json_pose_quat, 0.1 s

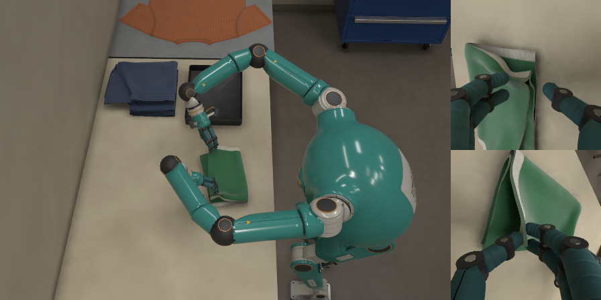R 520 -97 86, -42 43 -80, -54 59 60, 0, tips 0 -11 146, 12 6 147, -12 6 149. L 506 91 48, -49 -13 -86, 83 23 -51, 40, tips 0 29 145, 12 -28 146, -12 -28 146. Base. Camera 306 1023 1651, 8 -58 -81, -99 -14 0
{"right": {"position": [0.520, -0.097, 0.086], "rotation": [0.125, 0.348, -0.882, -0.292], "gripper": 0.000, "thumb": [0.000, -0.011, 0.146], "index": [0.012, 0.006, 0.147], "middle": [-0.012, 0.006, 0.149]}, "left": {"position": [0.506, 0.091, 0.048], "rotation": [0.163, -0.586, -0.766, 0.206], "gripper": 0.040, "thumb": [0.000, 0.029, 0.145], "index": [0.012, -0.028, 0.146], "middle": [-0.012, -0.028, 0.146]}, "base": [0.000, 0.000, 0.000]}

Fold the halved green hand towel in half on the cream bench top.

{"right": {"position": [0.514, -0.095, 0.093], "rotation": [0.143, 0.379, -0.863, -0.301], "thumb": [0.000, 0.006, 0.138], "index": [0.012, -0.007, 0.141], "middle": [-0.012, -0.011, 0.140]}, "left": {"index": [0.012, -0.028, 0.147], "middle": [-0.012, -0.028, 0.147]}}
